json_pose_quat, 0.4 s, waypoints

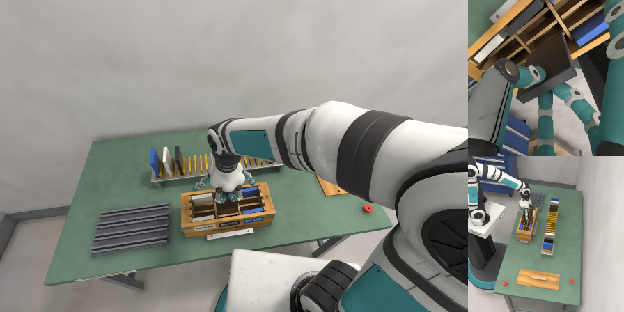R 328 254 227, -5 1 -100, -96 -27 4, 12, tips 0 -15 145, 89 -29 145, 9 10 143, -9 11 143, -99 -32 140. Base. Camera 15 196 826, 61 7 -79, 12 -99 0
{"arm": {"position": [0.328, 0.254, 0.227], "rotation": [0.009, 0.797, -0.604, -0.022], "gripper": 0.012, "thumb": [0.000, -0.015, 0.145], "index": [0.089, -0.029, 0.145], "middle": [0.009, 0.010, 0.143], "ring": [-0.009, 0.011, 0.143], "little": [-0.099, -0.032, 0.140]}, "base": [0.000, 0.000, 0.000]}

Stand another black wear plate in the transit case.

{"arm": {"position": [0.328, 0.254, 0.163], "gripper": 0.000, "thumb": [0.000, -0.003, 0.138], "index": [0.089, -0.029, 0.146], "middle": [0.009, 0.001, 0.140], "ring": [-0.009, 0.004, 0.141], "little": [-0.100, -0.033, 0.140]}}
